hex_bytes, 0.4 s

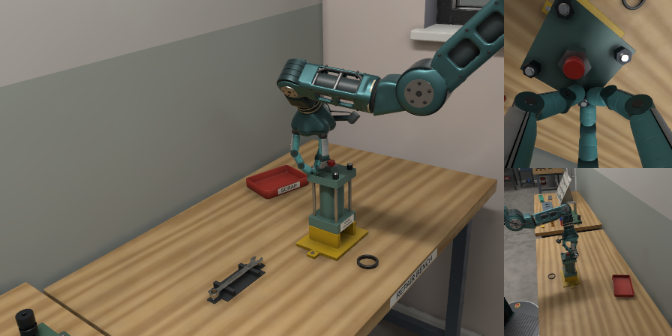R 108 523 1156, 0 100 -1, -56 -1 -83, 6, tips 0 -13 152, 6 4 151, -11 7 153. Base. Camera 729, -3 41 91, 100 7 0

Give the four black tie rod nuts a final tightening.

8008008007FD814464D0780080080081E8068227F27FB803800800800
